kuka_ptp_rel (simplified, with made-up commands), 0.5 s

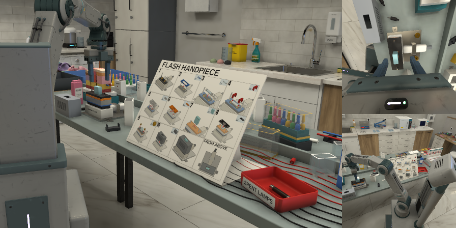R joints 28 25 -2 77 1 78 -50, 535 -262 160, 0 0 -100, 35 -94 0, 62. Torso joints 401. Base. Camera -893 -50 384, 91 -34 -25, -34 -94 2

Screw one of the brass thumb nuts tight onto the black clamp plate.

PTP_REL {A1 1.66, A2 16.80, A3 -0.01, A4 -21.26, A5 0.40, A6 4.25, A7 -1.35}
GRIP(33.7)
